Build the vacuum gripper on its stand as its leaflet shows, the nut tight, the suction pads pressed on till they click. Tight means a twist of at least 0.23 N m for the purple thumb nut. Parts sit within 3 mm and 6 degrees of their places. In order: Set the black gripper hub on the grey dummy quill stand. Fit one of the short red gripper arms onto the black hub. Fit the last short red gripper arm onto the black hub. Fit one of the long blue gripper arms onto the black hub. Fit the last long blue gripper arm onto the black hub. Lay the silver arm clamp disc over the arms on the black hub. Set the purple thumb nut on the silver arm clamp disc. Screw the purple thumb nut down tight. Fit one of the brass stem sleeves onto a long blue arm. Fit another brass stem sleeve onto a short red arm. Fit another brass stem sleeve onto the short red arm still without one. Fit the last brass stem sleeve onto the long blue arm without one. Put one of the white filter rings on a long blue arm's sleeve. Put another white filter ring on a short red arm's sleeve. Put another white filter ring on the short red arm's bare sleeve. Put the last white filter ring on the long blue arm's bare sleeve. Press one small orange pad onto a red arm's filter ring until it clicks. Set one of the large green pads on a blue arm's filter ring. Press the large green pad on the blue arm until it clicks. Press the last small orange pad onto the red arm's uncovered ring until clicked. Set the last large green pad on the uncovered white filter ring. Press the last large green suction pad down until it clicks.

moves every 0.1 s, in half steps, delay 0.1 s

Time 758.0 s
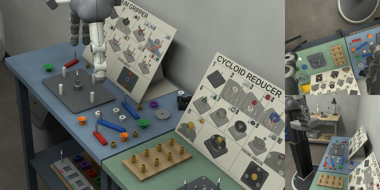C533 R478630491500600500473500596152t500408676i530590678m500590678r470590678e394529532

hold
Ri500503499r500503499
Ri500513494r500513494
Ri500520490r500520490
Ri500527483r500527483
Ri500521485r500521485
Ri500514489r500514489
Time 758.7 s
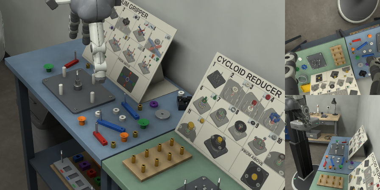C533 R478630491500600500473500596152t500407676i530614665m500590678r470614665e394529532

Ri500507494r500507494
hold
Rt500501500m500499500
R497508512t500509500m500491500
R495520532t500512500m500488500
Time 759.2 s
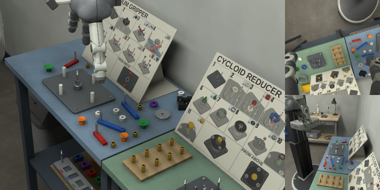C533 R478630491500600500473500596152t500408676i530624657m500589678r470624657e394529532

R490534555t500511499m500489499
R485544575t500509499m500490499
R482550583t500507500m500489500
R483552586t500507500m500488500
R483554586t500507500m500488500
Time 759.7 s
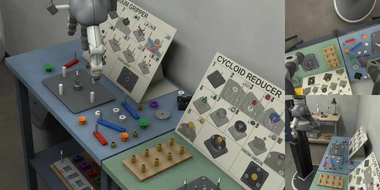C533 R474642509500600500473500596122t500424676i530625657m500570678r470625657e392527539

R484554584t500507500m500488500
R484552584t500508500m500488500
R483552586t500508500m500488500
R483554586t500509500m500488500
R484554584t500509500m500495500
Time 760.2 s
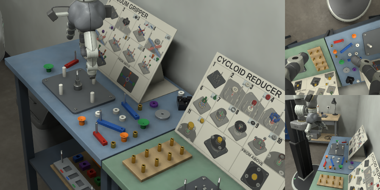C533 R470657533500600499473500596093t500434676i530625657m500551678r470625657e393526544

R486552585t500510499m500495500
R485552587t500510499e530508481
R483554586t500510500
R484554584t500510500m500499500
R486550580t500507500i500498502m500488498r500498502
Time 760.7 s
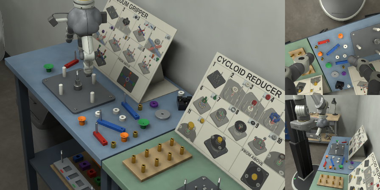C533 R465672556500600499473501596073t500448676i530625657m500545678r470625657e401528541

R486546576t500503500i500501500m500499500r500501500
R487538560t500506499i500499501m500493499r500499501
R490528543t500501500i500500499m500506501r500500499
R495516527
R498506511i500504496r500504496
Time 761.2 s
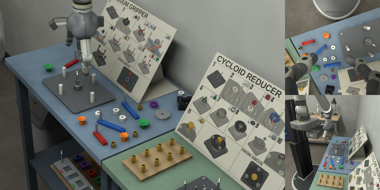C533 R462682573500600500473500596063t500454675i530621660m500541678r470621660e414532542

Ri500505496r500505496
hold
hold
Ri500501499r500501499 B496500500
B487500500
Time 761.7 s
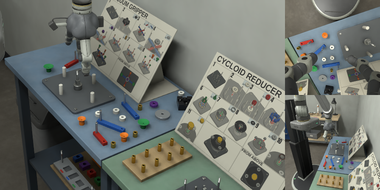C533 R462683574500600500473500596067t500454676i530625657m500544678r470625657e415533542

B480500500
B483500500
hold
hold
hold
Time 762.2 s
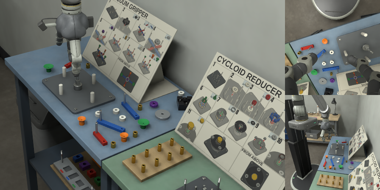C533 R455683572500600500473500596067t500454676i530625657m500544678r470625657e408533540

hold
hold
hold
hold
R512494500500510500500
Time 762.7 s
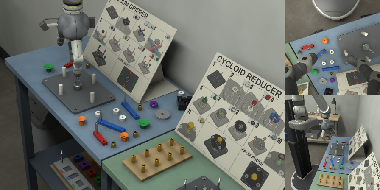C533 R456683572500600500473500596067t500454676i530625657m500544678r470625657e408533540

R528490501500522500500
R554504500500538500500
R577522500500554500500
R588534502500562500500
R588540502497562501500
